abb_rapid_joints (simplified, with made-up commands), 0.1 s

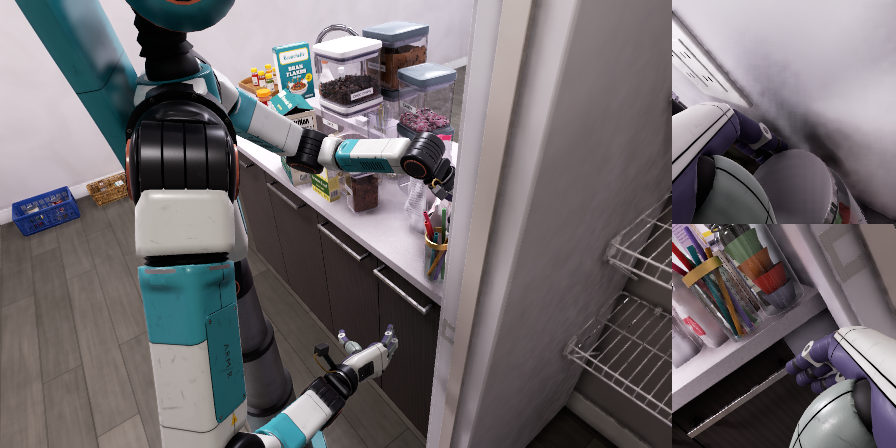R joints -16 36 -49 87 -138 -28 -124, 266 -61 902, 27 91 -31, 96 -28 0, 93, tips 15 -10 122, 21 103 119, 3 105 123, -12 105 119, -29 102 98. L joints 42 17 -58 97 24 -73 49, 526 -53 1093, -3 -15 -99, -97 25 -1, 74, tips 15 -8 123, 24 -96 121, 5 -96 123, -8 -29 64, -17 -31 57. Torso joints 660. Camera 73 -610 1650, 21 78 -59, 94 -32 -9
T_ROB_R: MoveAbsJ [-15.8,35.7,-48.8,87.4,-138.0,-28.1,-124.5], v10, fine, tool0;
T_ROB_R: g_MoveTo 93.1;
T_ROB_R: Set_thumb [15.4,-10.1,122.1];
T_ROB_R: Set_index [20.8,103.1,118.8];
T_ROB_R: Set_middle [3.5,104.7,123.5];
T_ROB_R: Set_ring [-12.5,105.4,119.4];
T_ROB_R: Set_little [-28.7,101.9,98.2];
T_ROB_L: MoveAbsJ [42.2,17.4,-57.5,96.9,23.6,-73.0,48.7], v10, fine, tool0;
T_ROB_L: g_MoveTo 73.6;
T_ROB_L: Set_thumb [14.9,-7.6,122.7];
T_ROB_L: Set_index [23.5,-96.3,121.3];
T_ROB_L: Set_middle [5.1,-96.0,123.0];
T_ROB_L: Set_ring [-7.7,-29.1,64.1];
T_ROB_L: Set_little [-17.2,-30.9,56.7];
Set_torso [660.1];

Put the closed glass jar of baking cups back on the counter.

T_ROB_R: MoveAbsJ [-15.8,35.7,-48.8,87.5,-138.0,-28.1,-124.5], v10, fine, tool0;
T_ROB_R: Set_thumb [15.3,-9.8,122.1];
T_ROB_R: Set_middle [3.6,104.9,123.4];
T_ROB_R: Set_ring [-13.0,105.4,119.1];
T_ROB_R: Set_little [-28.8,101.9,97.9];
T_ROB_L: MoveAbsJ [42.1,17.4,-57.6,97.0,23.6,-73.1,48.8], v10, fine, tool0;
T_ROB_L: g_MoveTo 72.8;
T_ROB_L: Set_thumb [15.9,-8.6,122.7];
T_ROB_L: Set_index [23.5,-97.3,121.3];
T_ROB_L: Set_middle [5.1,-97.0,123.0];
T_ROB_L: Set_ring [-7.7,-29.1,63.1];
T_ROB_L: Set_little [-16.6,-30.8,57.4];
